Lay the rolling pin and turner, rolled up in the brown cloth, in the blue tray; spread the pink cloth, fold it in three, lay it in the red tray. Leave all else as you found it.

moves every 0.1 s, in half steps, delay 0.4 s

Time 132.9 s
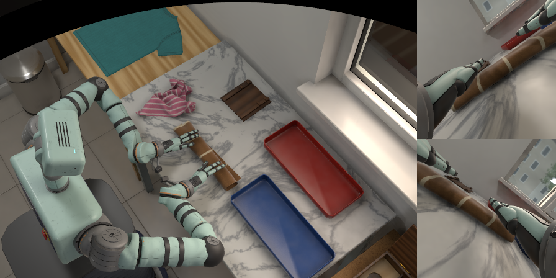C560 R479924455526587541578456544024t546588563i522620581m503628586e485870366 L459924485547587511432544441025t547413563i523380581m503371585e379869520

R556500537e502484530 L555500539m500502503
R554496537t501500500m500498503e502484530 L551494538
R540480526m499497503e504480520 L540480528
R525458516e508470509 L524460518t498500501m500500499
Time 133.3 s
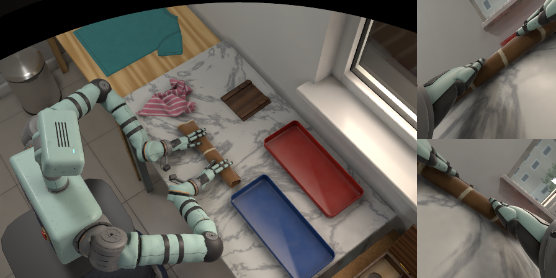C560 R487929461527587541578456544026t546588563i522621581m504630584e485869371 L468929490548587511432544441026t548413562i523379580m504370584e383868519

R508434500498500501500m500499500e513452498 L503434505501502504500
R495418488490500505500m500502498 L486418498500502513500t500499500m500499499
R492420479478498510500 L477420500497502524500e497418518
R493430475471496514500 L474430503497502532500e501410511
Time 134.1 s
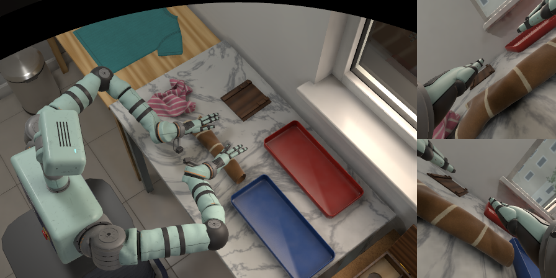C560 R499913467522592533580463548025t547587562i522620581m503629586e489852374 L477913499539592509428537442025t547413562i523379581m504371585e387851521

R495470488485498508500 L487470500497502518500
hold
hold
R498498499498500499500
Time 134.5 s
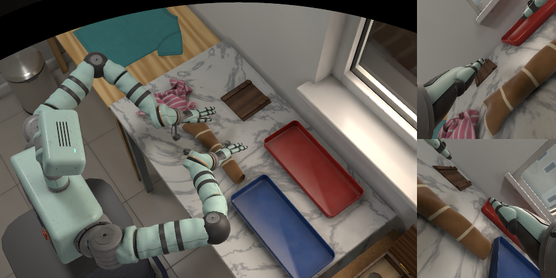C560 R498901460510599512582485556025t547587562i522620581m503629585e489836373 L471901500515599506419515443025t546412562i523380581m504371586e386834522

hold
hold
hold
hold
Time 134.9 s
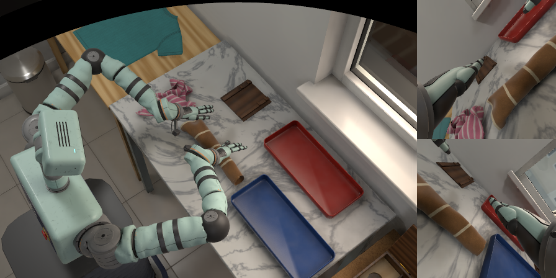C560 R497897459507600505582491557025t547587562i522620581m503629585e489832373 L469897500507600505418508443025t546412562i523380581m504371586e386830522

Lt503502501i500501501
Lt516516510i498508509m500505505
Lt518540525i497518516m500516512
Lt500564537i496525519m500530517
Lt464577533i497523514m500530513
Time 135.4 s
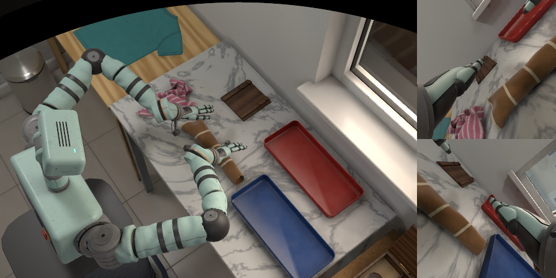C560 R497897459507600505582492557025t547587562i522620581m503629585e489832373 L469897500507600505418508443025t546412562i523380581m504371586e386830522

Lt454562519i498515508m500520508
Lm500511502
Lt482518498
Lt492508498m500503500
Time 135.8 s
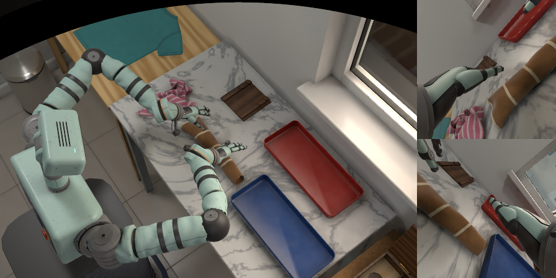C560 R497897459507600505582492557025t547587562i522620581m503629585e489832373 L469897500507600505418508443050t560459593i519400599m504394601e386830522

Rt502498501i500499501 Lt494503499
Rt515484510i499492509m500494506
Rt518460525i497481517m500484513
Rt500436537i496474519m500470517
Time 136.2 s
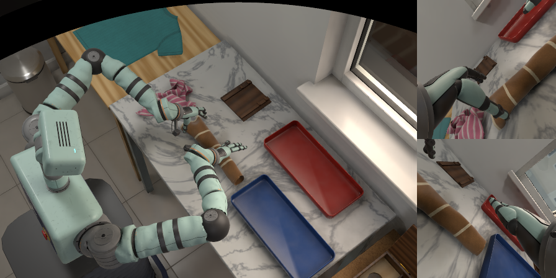C560 R497897459507600505582492557025t547587562i522620581m503629585e489832373 L469897500507600505418508443081t518509604i518411604m504410605e386830522

Rt464423533i497481512m500469513
Rt454438519i498486507
Rt464463504m500489502
Rt483482498
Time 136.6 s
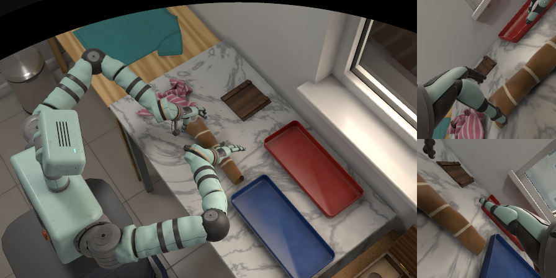C560 R497897459507600505582492557037t564564578i520608594m503618595e489832373 L469897500507600505418508443081t513510603i518411604m504410605e386830522

Rt492493498
Rt494497499
B501496500
B504486500
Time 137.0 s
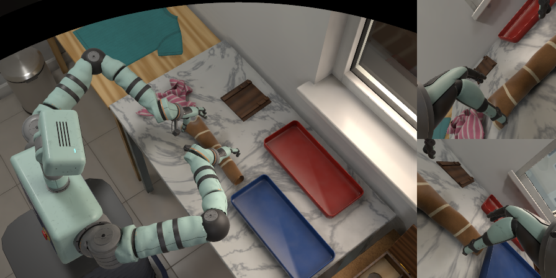C560 R497897459507600505582492557081t521494605i518590604m504591605e489832373 L469897500507600505418508443081t513510603i518411604m504410605e386830522

B508472500
B512460500
B515451500
B516447499
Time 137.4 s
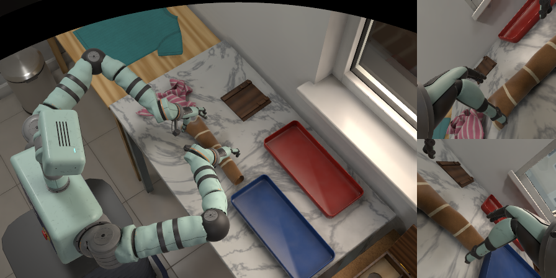C560 R498897458507600504582492557081t514490603i518590604m504590605e489832372 L470897500507600504418508443081t513510603i518411604m504410605e387830521

B516448499
L491496502 B514455500
B510465500
B506479500
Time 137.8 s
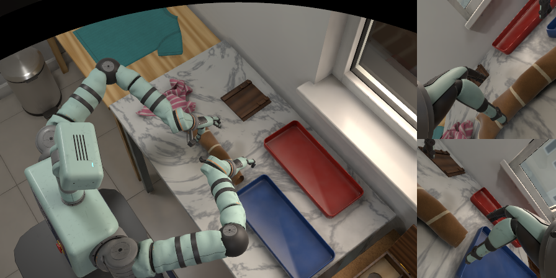C560 R514898446507600505582492557081t513490603i518590604m504590605e503832362 L486898487507600505418508444081t513510603i518411604m504410605e400830510

R491494503
hold
hold
hold
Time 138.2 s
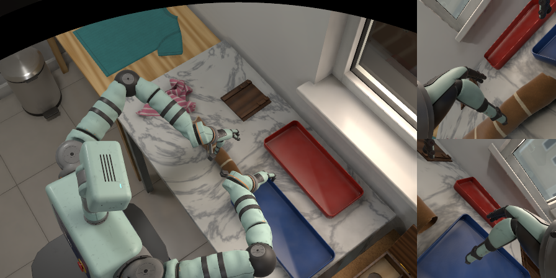C560 R529898434507600505582492557081t513490603i518590604m504590605e519832349 L501898475506600505418508444081t513510603i518411604m504410605e416830498

hold
hold
hold
hold
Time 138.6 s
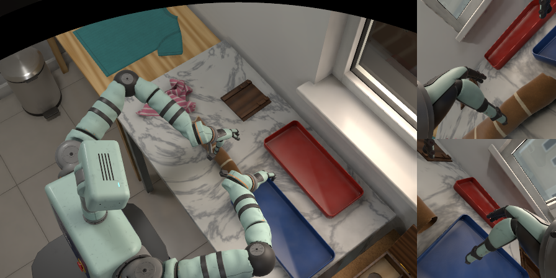C560 R528897434507600504582492557081t513490603i518590604m504590605e520832348 L500897476507600504418508443081t513510603i518411604m504410605e417830497

hold
hold
R475500522499500502500 L475498520499500502500
R448502547497500503500 L452500544497500503500
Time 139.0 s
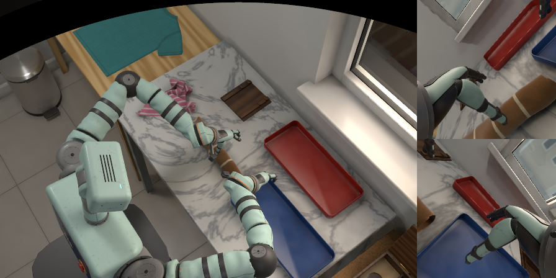C560 R529897433507600505582492557081t513490603i518590604m504590605e520832348 L501898475507600505418508444081t513510603i518411604m504410605e417830497

R431502565497500503500 L434502562497500503500
R422502575496500505500 L423504569496500505500
R419502576496500505500 L423504569496498505500
R423502571496500505500 L426504566496498505500e426492518
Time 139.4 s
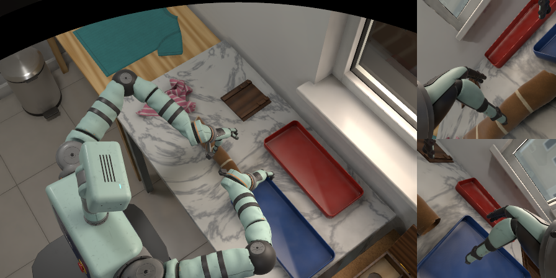C560 R525898437506600504582493557081t513490603i518590604m504590605e520832350 L497898478506600504418507444081t513510603i518411604m504410605e415830498

R434500562499500504500e459504575 L435502556498500506500e433488509
R446500549499500504500 L449500545498500506500
R469498526 L472498525
R490498505 L490498505
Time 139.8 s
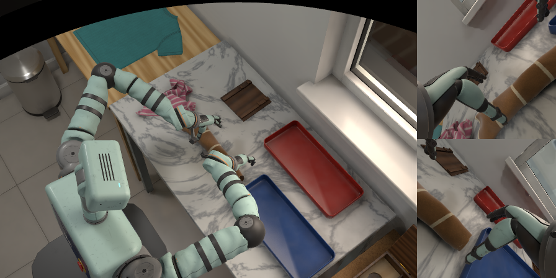C560 R509899453502600501582498557081t513490603i518590604m504590605e514834369 L481899493503600501418503443081t513510603i518411604m504410605e398829505

hold
R501498496
hold
hold
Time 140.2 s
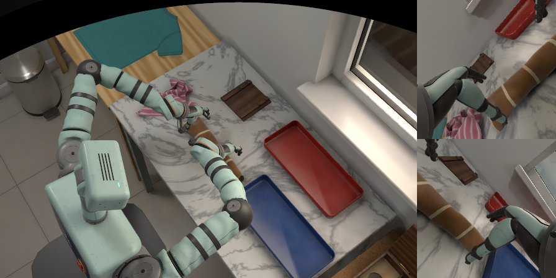C560 R499900462500600499582501557081t513490603i518590604m504590605e506835381 L472900502500600500418500443081t513510603i518411604m504410605e386827507

R507520504 L507520504
R514542508 L514542508
R515548506 L512548508
R508546502 L507546504
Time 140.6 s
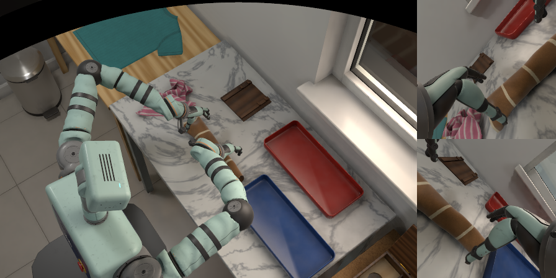C560 R499900462500600499582500557081t513490603i518589604m504590605e506835382 L472900501500600500418500443081t513510603i518411604m504410605e386827507

R502542499 L502542499
R499538498 L499536496
R497536497 L497534495
R499532498 L499534498
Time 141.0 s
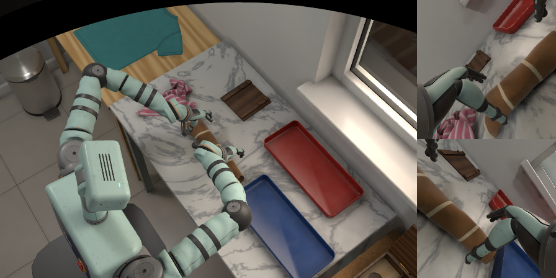C560 R502909464500600499582501557081t513490603i518589604m504590605e506840383 L474909503500600500418500443081t513510603i518411604m504410605e389832507

R499520496 L501520498
hold
L499496498
R499496498
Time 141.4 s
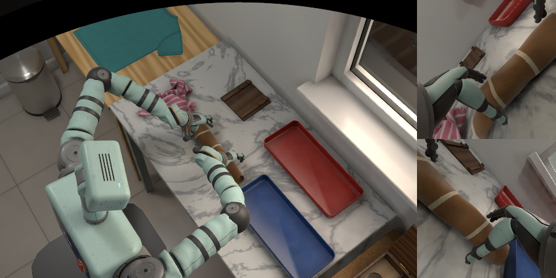C560 R502918464500600499582501557081t513490603i518589604m504590605e504847384 L475918503500600500418500443081t513510603i518411604m504410605e391838507

hold
hold
hold
R501498496
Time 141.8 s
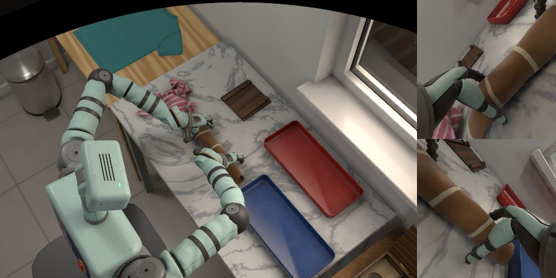C560 R502920464500600499582500557081t513490603i518589604m504590605e504849384 L475920503500600500418500443081t513510603i518411604m504410605e392840507

L501496496
R501496496
hold
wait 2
Rt499505501i500491501m500494500 Lt500495501i500505501m500506500
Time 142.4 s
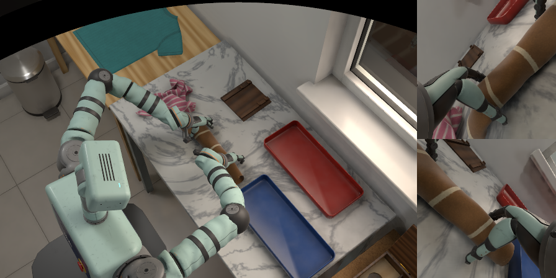C560 R502920464500600499582500557081t513490603i518589604m504590605e504849384 L475920503500600500418500443081t513510603i518411604m504410605e392840507

Rt499511501i500485501m500488500 Lt500489501i500511501m500511500
Rt500511501i500486501m500487500 Lt500488501i500514501m500512500
Rt500512500i500488500m500488500 Lt500488500i500512500m500512500
Rt500511500i500488500m500488500 Lt500489500i500511500m500512500
Rt500511500i500489500m500488500 Lt500489500i500511500m500512500
Rt500511500i500495500m500488500 Lt500488500i500511500m500512500
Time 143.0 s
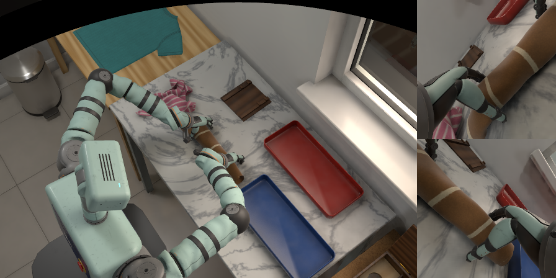C560 R502920464500600499582500557075t513495604i518580605m504584605e504849384 L475920503500600500418500443076t513505605i518417605m504416605e392840507

Rt500510500i500495500m500495500 L499496496t500497500i500502500m500501500
Rt500503500m500495500 Lt500489498i500506499m500503499
Ri500497500m500498500 Lt501482497i500511498m500505499
Rt501510499i500492499m500495499 Lt501480496i500513497m500507498
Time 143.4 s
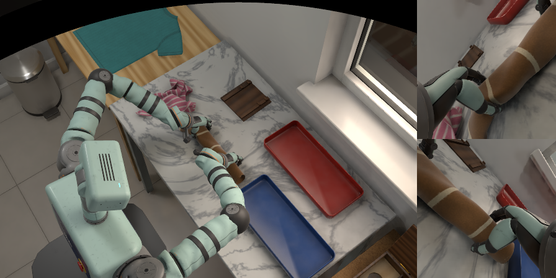C560 R502920464500600499582500557046t513509605i518565605m504568605e504849384 L475920503500600500418500443048t513491605i518431606m504431605e392840507

Rt501518496i500488497m500493498 Lt501481496i499513497m500508498
Rt501520496i500486497m500492498 Lt501483496i499513498m500507499
Rt501518496i499487497m500492499 Lt501486496i499511498m500506499
Li500511498m500506499
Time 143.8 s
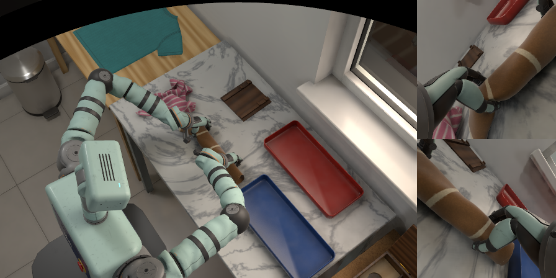C560 R502920464500600499582500557040t513511605i518563606m504563606e504849384 L475920503500600500418500443039t513486604i518435605m504434605e392840507

Rt501511497m500495499 Lt501485496i500512497m500507498
Rt501506499i500493499m500497500 Lt501486497i500511498m500506499
Rt500503500i500495500m500498500 Lt501488497i500510498
Rt500501500i500496500m500499500 Lt500490498i500508498m500504499
